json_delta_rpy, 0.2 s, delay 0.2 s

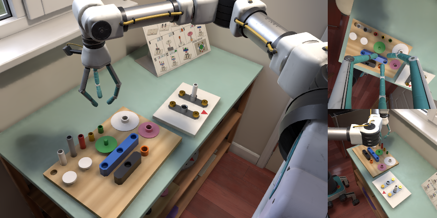R 601 -159 239, -1 0 -100, -6 -100 0, 33, tips 0 -23 200, 20 11 199, -20 12 200. Base. Camera 86 277 830, 39 -62 -69, -81 -58 7

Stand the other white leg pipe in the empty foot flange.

{"arm": {"position": {"x": 11.7, "y": 39.5, "z": -20.8}}}
